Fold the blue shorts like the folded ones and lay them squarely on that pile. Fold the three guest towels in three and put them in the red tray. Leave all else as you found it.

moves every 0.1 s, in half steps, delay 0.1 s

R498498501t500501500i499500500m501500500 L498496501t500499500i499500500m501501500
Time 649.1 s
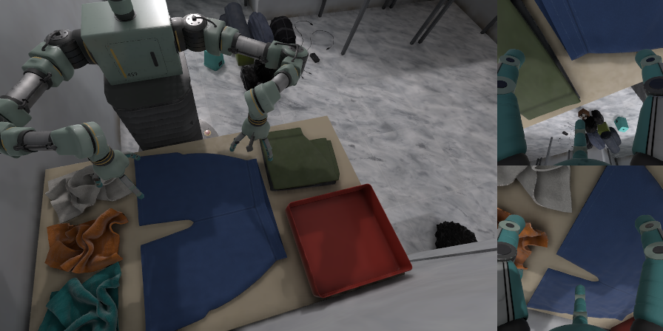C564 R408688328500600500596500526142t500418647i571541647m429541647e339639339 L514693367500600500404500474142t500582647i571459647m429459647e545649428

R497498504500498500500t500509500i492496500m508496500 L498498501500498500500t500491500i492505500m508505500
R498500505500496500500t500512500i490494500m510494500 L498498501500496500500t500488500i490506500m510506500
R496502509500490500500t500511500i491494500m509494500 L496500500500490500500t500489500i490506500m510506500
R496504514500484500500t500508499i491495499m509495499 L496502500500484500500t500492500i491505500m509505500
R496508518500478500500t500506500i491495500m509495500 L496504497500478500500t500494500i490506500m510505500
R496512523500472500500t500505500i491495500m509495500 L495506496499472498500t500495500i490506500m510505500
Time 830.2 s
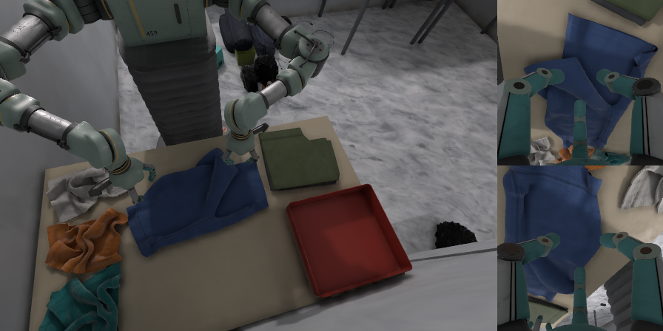C564 R423681318500600500473500596060t500462647i533519646m467519647e363599347 L500688350500600500589500455050t500533646i528484646m471483647e550623401

R504508448 L477520499498462501500
R505512450 L477522499498462501500
R505516450 L477526499500462500500
R505518451 L477528499500462500500
R505522450 L478532498500462500500
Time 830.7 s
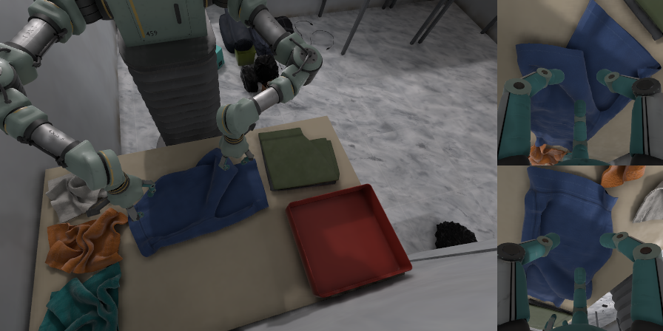C564 R424684306500600500473500596060t500462647i533519646m467519647e370603346 L495693350500600500599500484050t500533646i528484646m471483647e546629399

R505526451 L481534499500462500500
R505528451 L483536498500464500500
R506528456 L484536500500466500500
R504524461 L488532500498470501500
R503520469 L489526501498474501500
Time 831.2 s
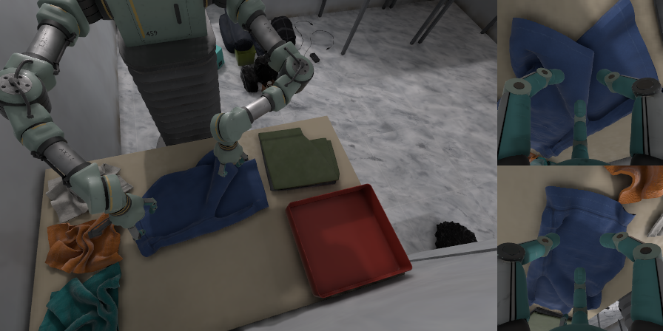C564 R425689295500600500473500596060t500462647i533519646m467519647e380610344 L491701349500600500600500510050t500533646i528484646m471483647e542637397

R502514478 L494518501500480500500
R500506488 L494512501500488500500
R500502496
R498498501
hold
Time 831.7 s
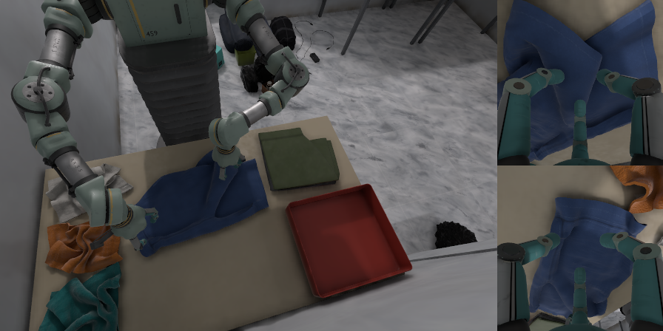C564 R426694288500600500473500596060t500462647i533519646m467519647e387614345 L489706348500600500596500526050t500533646i528484646m471483647e540641398

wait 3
R498496505
hold
hold
R498496505
hold
hold
L499504503
L499512503
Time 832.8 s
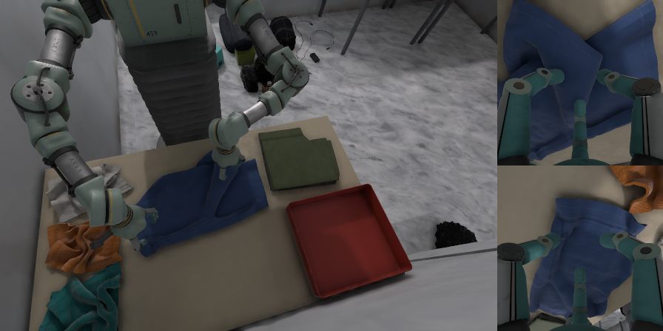C564 R426693289500600500473500596060t500462647i533519646m467519647e386614345 L489706348500600500597500526050t500533646i528484646m471483647e540641398

L499524503500498500500
L499532503
L499536503
L497536504
L499530503
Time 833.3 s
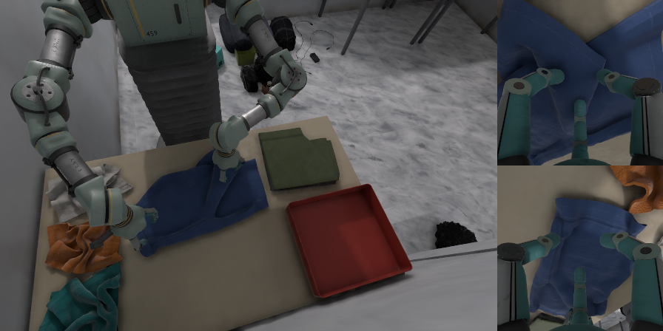C564 R426693289500600500473500596060t500462647i533519646m467519647e386614345 L489712348500600500596500527050t500533646i528484646m471483647e539644398

L499522503
L499512503
hold
hold
hold
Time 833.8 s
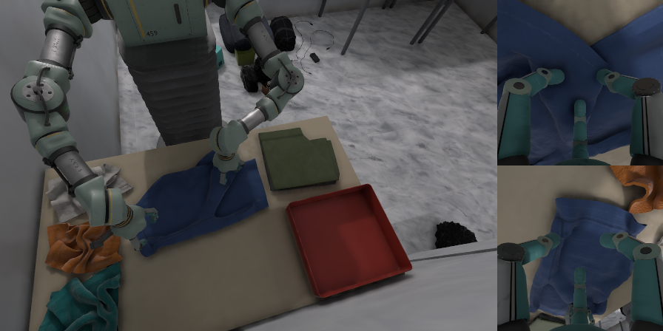C564 R426693289500600500473500596060t500462647i533519646m467519647e386614345 L489717349500600500596500527050t500533646i528484646m471483647e537647399

L499500503
hold
L501502502
L501502502
Lm501500500
L499500503
L499500503t500500501
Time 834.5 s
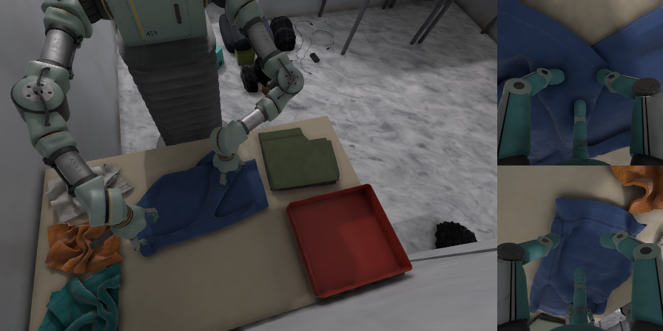C564 R426693289500600500473500596060t500462647i533519646m467519647e386614345 L489718349500600500596500527050t500533646i528484646m471483647e537648399

L499502503
hold
hold
L499500503t500500499
L499502503i501499500m499501500
hold
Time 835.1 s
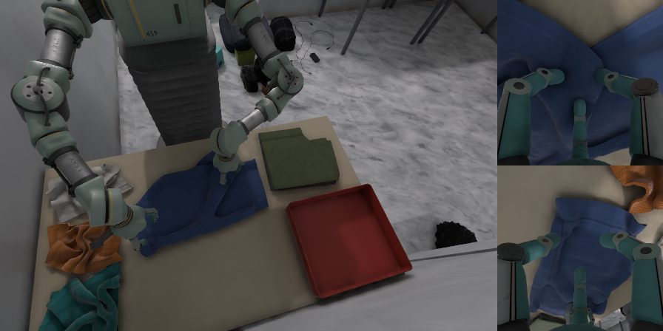C564 R426693289500600500473500596060t500462647i533519646m467519647e386614345 L489718349500600500596500527049t500533647i528484646m472483646e537648399

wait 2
Lt500497500i498502500m503502500
L501500502t500496500i497502500m504502500
L501502502
Lt500496500i497502500m504502500
Lt500496500i496502500m504502500
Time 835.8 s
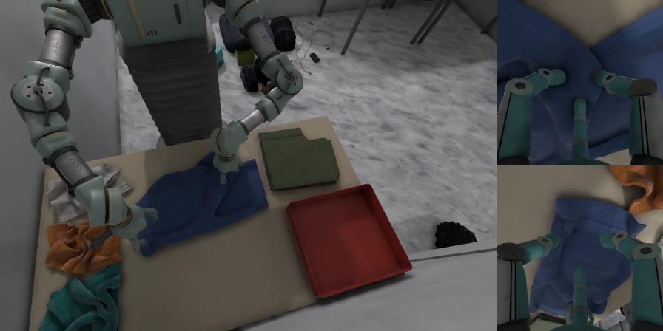C564 R426693289500600500473500596060t500462647i533519646m467519647e386614345 L489719348500600499596501527044t500529646i526485646m474485646e537648399

Lt500496500m504502500
L499502503t500496500i496502500m504502500
Lt500496500i496502500m504502500
Lt500496500m504503500
Lt500496500i496502500m505503500
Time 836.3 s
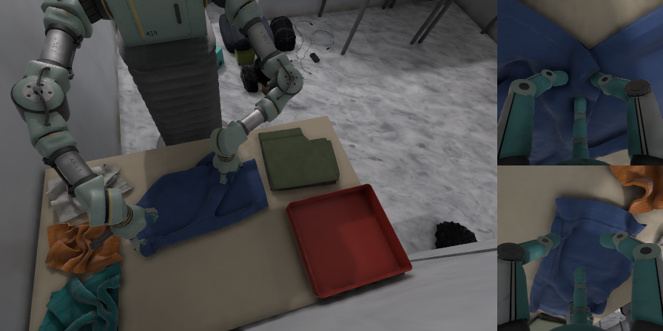C564 R426693289500600500473500596060t500462647i533519646m467519647e387614345 L489719348499600499596501527036t500524646i523487647m477487647e537648399

Lt500496500i496502500
Lt500495500i495502500m506503500
Lt500495500i495503500
L502502504t500495500i494503499m506503499
Lt500495500i494503499m502501499
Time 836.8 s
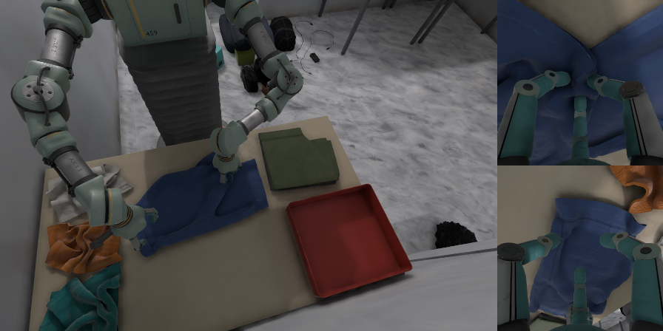C564 R426693289500600500473500596060t500462647i533519646m467519647e387614345 L489718348499600499596501527028t500519647i521489647m480489648e537648399

L502502504t500494500i494503499
Lt500494499
Lt500493499i495503499
Lt500493499i495503500
hold
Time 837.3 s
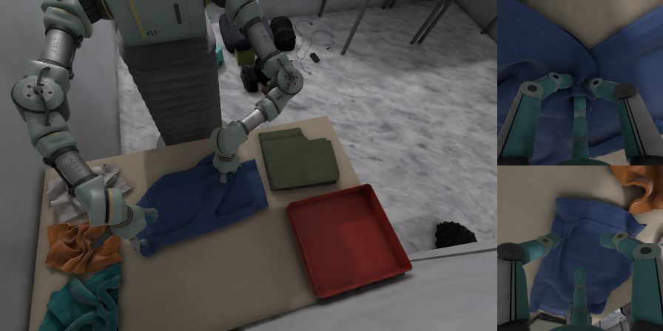C564 R426693289500600500473500596060t500462647i533519646m467519647e387614345 L489718348499600499596501527020t500513647i516491647m480488647e537648399

Lt500494500i495503500
Lt500494499i499501499
Lt500493499
L501502502t500493499
Lt500493499
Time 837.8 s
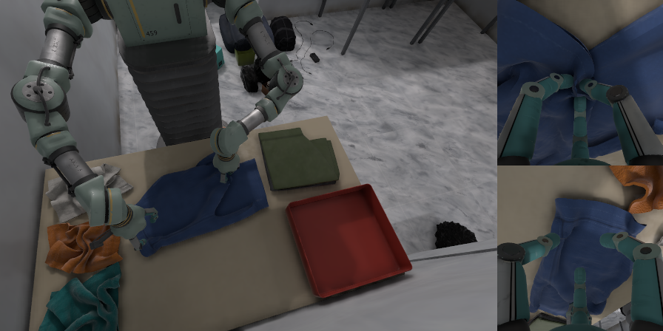C564 R426693289500600500473500596060t500462647i533519646m467519647e387614345 L489718348499600500596501527016t500506647i515490647m480488647e537648399

Lt500490494i486509493m513508494
Lt500481487i474516484m526515485
L499502503t500474480i466521474m533519476
L499502503m528516479
hold
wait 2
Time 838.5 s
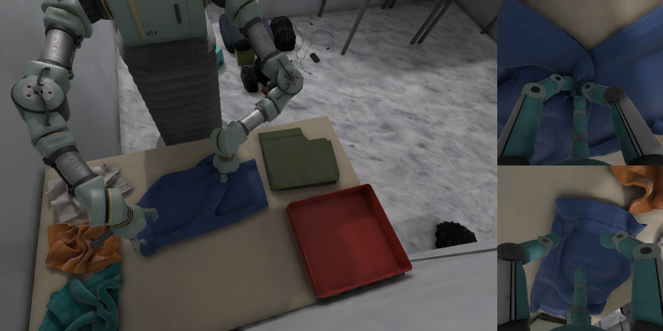C564 R426693289500600500473500596060t500462647i533519646m467519647e387614345 L489719348500600500596501527006t500502646i512491646m487492644e537648399

L499502503
hold
hold
hold
hold
hold
hold
hold
hold
L499504503
L499502503
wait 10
L499504503
hold
hold
L501496502
L501494502
L502484504502502499500
L502474504t500476482
L505462502499504498500
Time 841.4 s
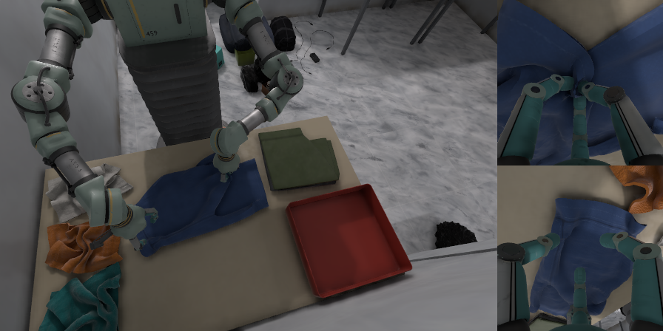C564 R426694288500600500473500596060t500462647i533519646m467519647e387614345 L489718348500600500596500527006t500502646i512491646m487492644e537648399

L506454499499506498500
L509452500500506500500
L510452497500506500500
L512458498500506500500
L514464497500506500500
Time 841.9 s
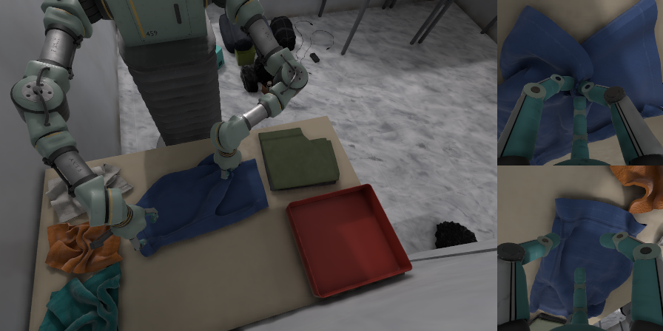C564 R426693289500600500473500596060t500462647i533519646m467519647e386614345 L491709348500600500597500523006t500502646i512491646m487492644e540642398

L517472498500510500500
L518478495500512500500
L522480495500516500500
L526484493500518500500
L530484493500520500500
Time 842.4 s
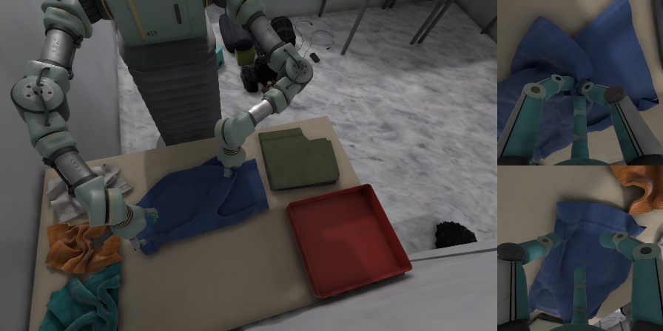C564 R426693289500600500473500596060t500462647i533519646m467519647e386614345 L494703347500600500599500515006t500502646i512491646m487492644e542637398

L534486491500520500500
L535486490500520500500
L536488487500520500500
L538488486499520498500
L538490486499520498500
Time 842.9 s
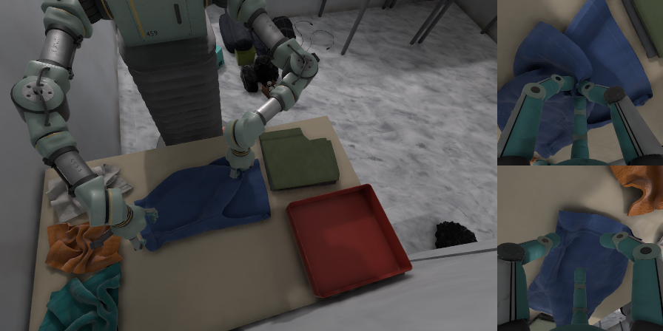C564 R426693289500600500473500596060t500462647i533519646m467519647e386614345 L502701344500600500600500500006t500502646i512491646m487492644e545633399

L535492485500520500500
L534492484500520500500
L532492483500520500500
L529494482499520498500
L525496484500520500500
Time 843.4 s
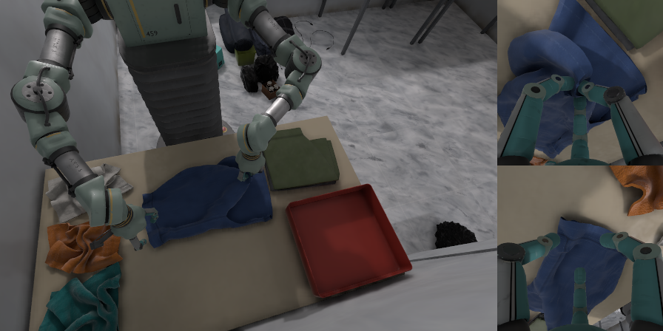C564 R426693289500600500473500596060t500462647i533519646m467519647e386614345 L510699340500600500599500484006t500502646i512491646m487492644e547630400

L523498483500520500500
L522498481500520500500
L521500480500520500500
L521502480499520498500
L523504479499520498500
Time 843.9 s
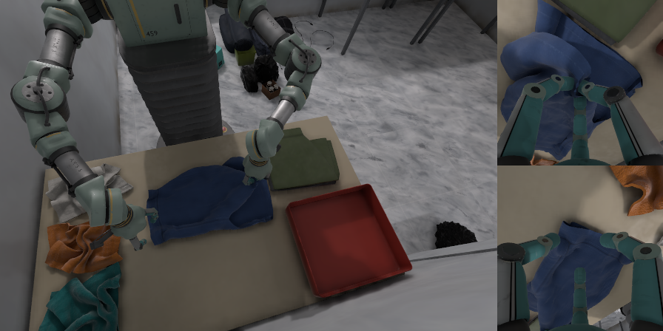C564 R426693289500600500473500596060t500462647i533519646m467519647e386614345 L515700335500600501595500469006t500502646i512491646m487492644e545629398

L520506478500520500500
L520506478500520500500
L516508480500520500500
L516508480497520499500
L512510480498520501500
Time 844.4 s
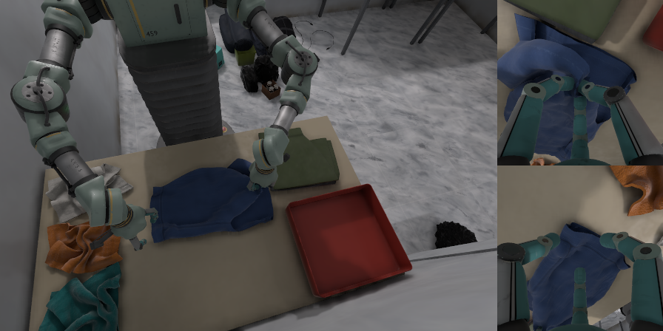C564 R426693288500600500473500596060t500462647i533519646m467519647e386614345 L520702330501600501589500455006t500502646i512491646m487493644e542628395

L511512483500518500500
L507514483500518500500
L502518483499518498500
L499524485499518498500
L497530486500518500500
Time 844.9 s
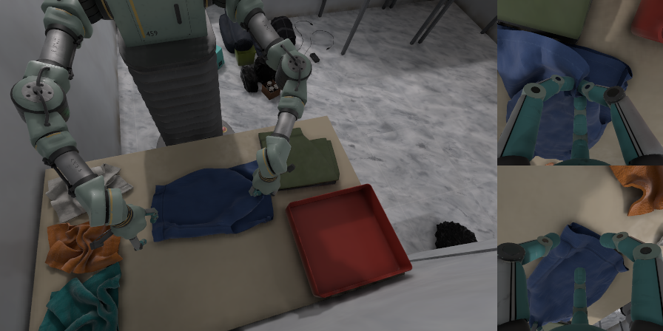C564 R426693289500600500473500596060t500462647i533519646m467519647e386614345 L522705325500600500581500442006t500502646i512491646m487493644e538630392

L493532488500516500500
L493528490500512500500
L493520495499508498500
L495510498497506499500
L498504501
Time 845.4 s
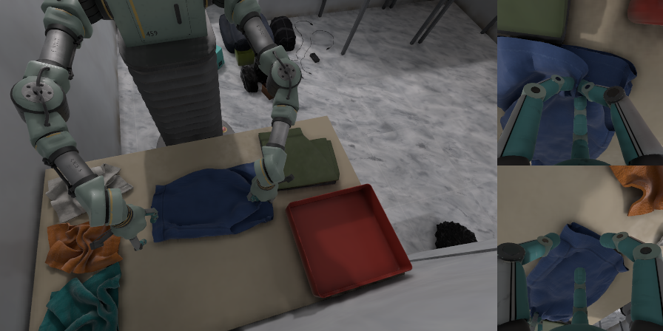C564 R426693288500600500473500596060t500462647i533519646m467519647e386614345 L521712321501600501575500433006t500502646i512491646m487493644e531634389

hold
L499498503500500500500
hold
hold
hold
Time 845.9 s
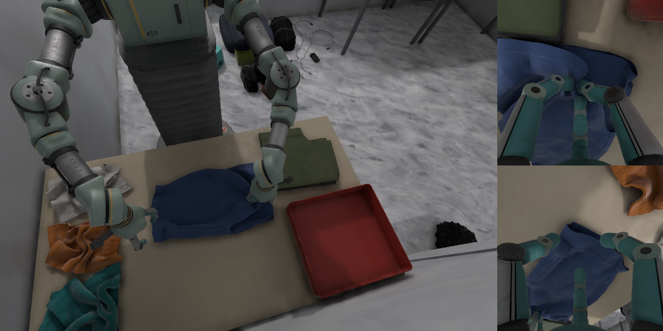C564 R426693289500600500473500596060t500462647i533519646m467519647e386614345 L521713321501600500574500432006t500502646i512491646m487493644e531634389

L499496503500504500500
L498498501500508500500
L496500497500514500500
L495502496500520500500
L496502493500524500500
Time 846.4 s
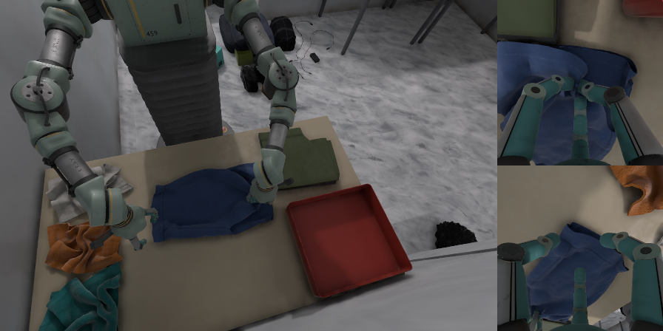C564 R426693289500600500473500596060t500462647i533519646m467519647e386614345 L521714320501600500570500428006t500502646i512491646m487493644e530634388

L498502492500526500500
L496502493500528500500
L496502493500528500500
L497502495498526501500
L497502495499524503500
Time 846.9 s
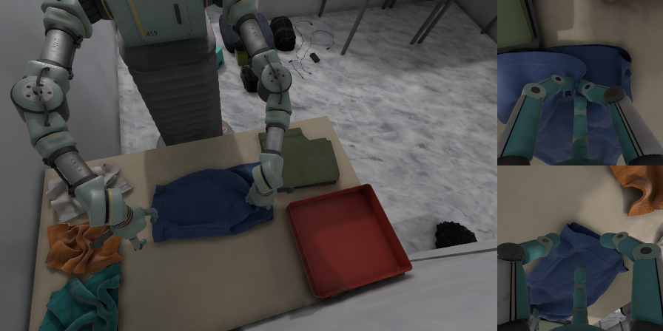C564 R426693289500600500473500596060t500462647i533519646m467519647e386614345 L521715318501600501554500416006t500502646i512491646m487493644e525635386

L498502496500520500500
L497500499500514500500
L496498502500508500500
L498496505
hold
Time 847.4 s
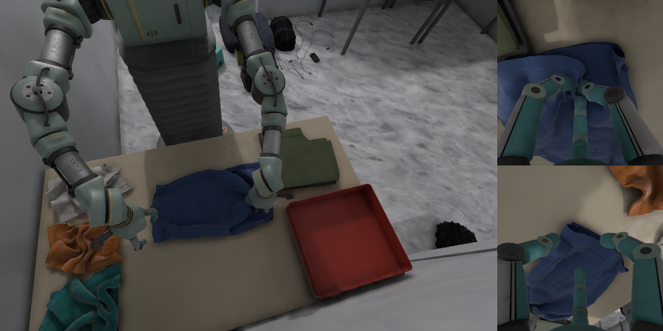C564 R426693288500600500473500596060t500462647i533519646m467519647e386614345 L520716316500600501543501410006t500502646i511491646m487493644e520636384

hold
hold
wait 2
L499494510
L500494512
hold
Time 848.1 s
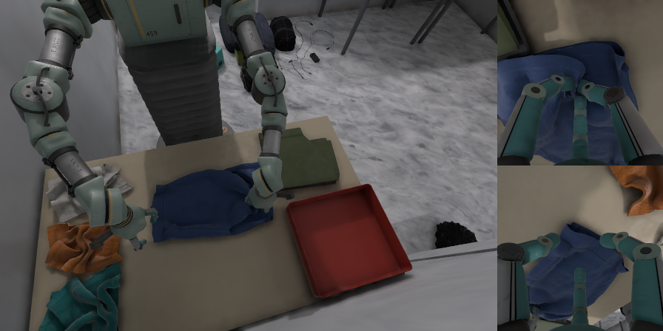C564 R426693288500600500473500596060t500462647i533519646m467519647e386614345 L520716316500600501543501410006t500502646i511491646m487493644e520636384

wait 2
Li470520476m527515480
Lt500486489i478515484m520511487
Lt500513499i501502497m499499498
Lt500530501i521490501m480488502
Lt500535501i526486501m475483502
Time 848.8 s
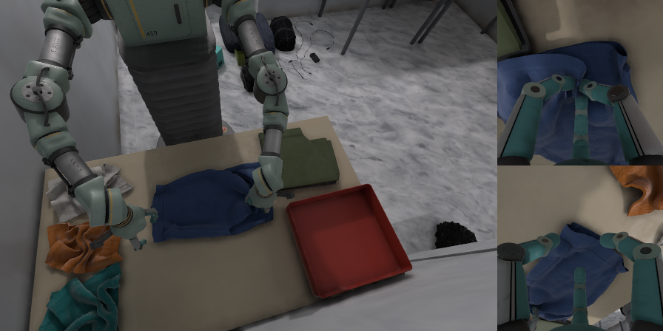C564 R426693288500600500473500596060t500462647i533519646m467519647e386614345 L520715317500600501543501410009t500508645i512493645m486494643e521635385

Lt500528501i529484501m475484503
Lt500517500i514492500m488492501
Lt500507500i504497500
Li499501500
Lm501500500
hold
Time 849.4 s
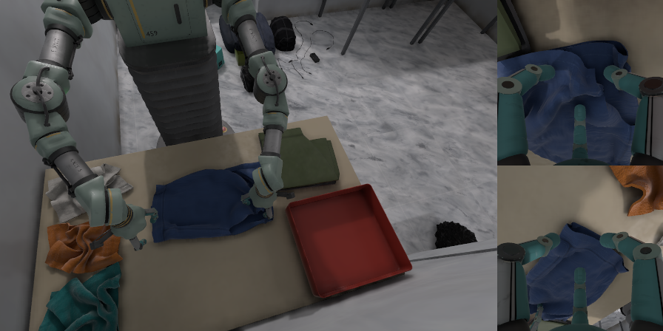C564 R426693288500600500473500596060t500462647i533519646m467519647e386614345 L520715317500600501543501410071t500543647i538478646m462478647e521635385

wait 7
R500498509t500493500i506503500m495503500 L497492506t500507500i505496500m494497500
R502500512t500485500i513507500m487507500 L498484508t500510500i508495500m491496500
R509504520i513507500m488507500 L499472510499502498500m492496500
R513506527 L498460513
R518510538 L495450516500502500500
R519514544 L493446520498504501500
